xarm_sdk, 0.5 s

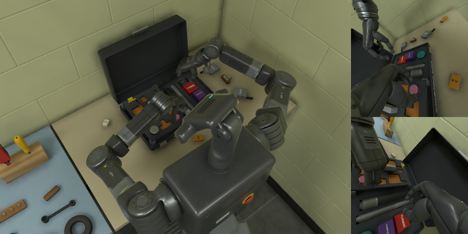R 505 -288 152, 0 0 -100, 70 71 0, 20, tips 15 29 124, 23 65 125, 6 64 125, -10 40 66, -21 39 59. L 404 -161 103, 0 0 -100, -49 87 0, 34, tips 15 -22 124, 24 -72 125, 6 -71 125, -10 -41 65, -22 -39 58. Base. Camera -258 328 1268, 46 -33 -82, -59 -81 0
right.set_servo_cartesian([504.7, -288.4, 151.7, 179.8, 0.0, 135.2])
right.set_gripper_position(176)
right.move_thumb(14.9, 29.5, 124.2)
right.move_index(23.3, 64.6, 125.0)
right.move_middle(6.2, 64.1, 125.0)
right.move_ring(-9.8, 40.0, 66.0)
right.move_little(-21.5, 39.0, 59.5)
left.set_servo_cartesian([403.6, -160.6, 102.9, 179.8, -0.1, -150.8])
left.set_gripper_position(302)
left.move_thumb(14.6, -22.4, 124.3)
left.move_index(23.5, -71.6, 125.1)
left.move_middle(5.8, -71.3, 125.3)
left.move_ring(-9.9, -41.0, 64.8)
left.move_little(-21.8, -39.4, 58.1)
base.move(0.0, 0.0, 0.0)

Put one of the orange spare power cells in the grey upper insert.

right.set_servo_cartesian([504.8, -288.3, 151.7, 179.8, 0.0, 135.2])
right.set_gripper_position(178)
right.move_thumb(15.1, 29.8, 124.2)
right.move_middle(6.2, 64.2, 125.0)
right.move_ring(-9.9, 40.0, 65.8)
right.move_little(-21.3, 39.0, 59.6)
left.set_servo_cartesian([337.3, -182.1, 96.1, 179.8, 0.4, -131.1])
left.set_gripper_position(421)
left.move_thumb(14.6, -16.0, 124.3)
left.move_index(23.5, -77.8, 125.1)
left.move_middle(6.0, -78.5, 125.3)
left.move_ring(-9.9, -40.0, 65.8)
left.move_little(-20.9, -39.4, 59.7)
base.move(0.1, 0.0, 0.0)
